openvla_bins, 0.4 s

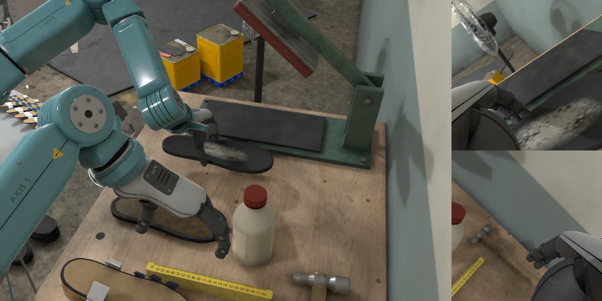R -62 118 612, 0 75 66, 97 17 -19, 96, tips 15 -12 123, 21 106 124, 4 106 125. L -40 -4 1009, 20 74 64, -22 67 -71, 67, tips 15 -8 125, 21 -90 126, 4 -89 125. Camera 726, 0 -75 -66

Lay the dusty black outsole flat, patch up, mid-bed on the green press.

128 128 128 128 128 128 255 128 128 128 128 128 128 128 128 128 135 120 132 128 128 128 138 128 128 128 128 128 128 128 128 128
